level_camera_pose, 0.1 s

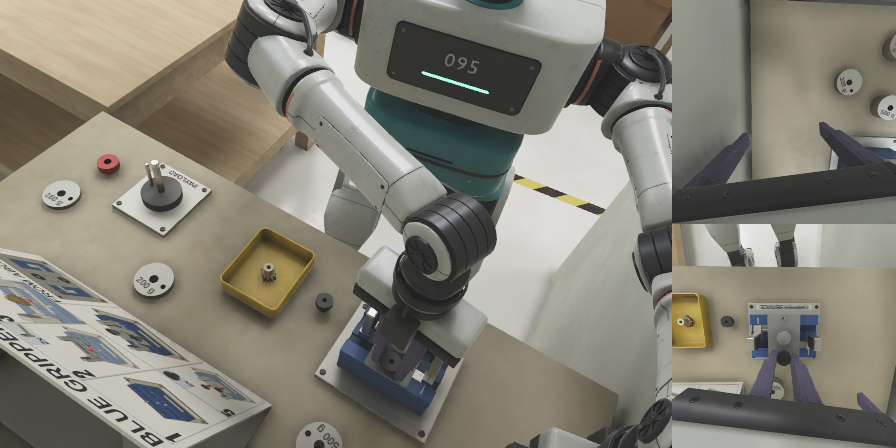R 134 606 262, 0 100 0, 78 0 -63, 25. L 284 603 94, 0 100 0, -94 0 34, 128. Camera 702, 8 79 61, 99 -10 0
R533651315500600500578500437025 L571651273500600500406500534128

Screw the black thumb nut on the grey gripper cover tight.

R534651316500600501540500408019
